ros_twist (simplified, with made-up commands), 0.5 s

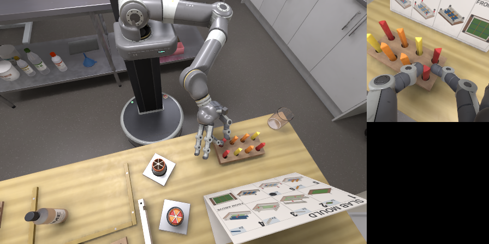R 635 261 95, 70 35 -62, 45 -89 0, 13, tips 0 -21 176, 30 124 157, 0 16 179, -30 125 157. Camera 856 -19 770, -44 18 -88, 25 97 7

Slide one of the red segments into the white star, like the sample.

twist: {linear: {x: 0.005, y: -0.096, z: 0.122}, angular: {x: -0.01, y: 0.00, z: -0.31}}
gripper: {position: 0.000}
thumb: {thumb_x: 0.000, thumb_y: 0.009, thumb_z: -0.004}
index: {index_x: 0.000, index_y: -0.020, index_z: 0.015}
middle: {middle_x: 0.000, middle_y: -0.019, middle_z: -0.009}
ring: {ring_x: 0.000, ring_y: -0.022, ring_z: 0.017}
